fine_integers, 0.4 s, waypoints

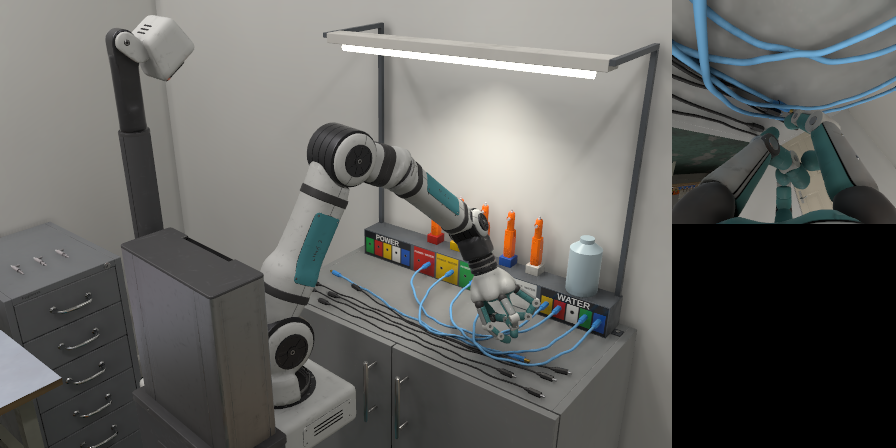R 554 -196 60, 1 -50 -87, 2 -87 50, 39, tips 0 28 100, 14 -4 146, 16 22 108, -16 22 108, -14 -4 146. Base. Camera -586 -856 875, 63 67 -39, 72 -70 -3
55374,-19584,6037,26197,229,44,3897,0,2813,9966,1370,-444,14644,1611,2170,10828,-1618,2199,10817,-1370,-397,14631,0,0,0

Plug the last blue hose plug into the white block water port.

55827,-18942,5529,26469,-3075,145,3892,0,2809,9969,1408,-466,14627,1619,2168,10878,-1619,2195,10814,-1338,-426,14568,-12,1,0
